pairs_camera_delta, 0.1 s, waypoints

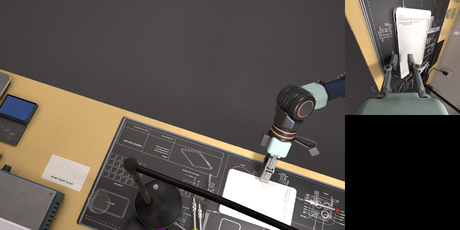R 266 169 936, -21 87 46, -23 41 -88, 25. Base. Camera 962, 0 -39 -92

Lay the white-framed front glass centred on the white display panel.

position x=+4 y=-9 z=+1 rotation rx=-1.2 ry=-0.3 rz=-0.1 | base forward=+0 left=-1 turn_left=+0.0
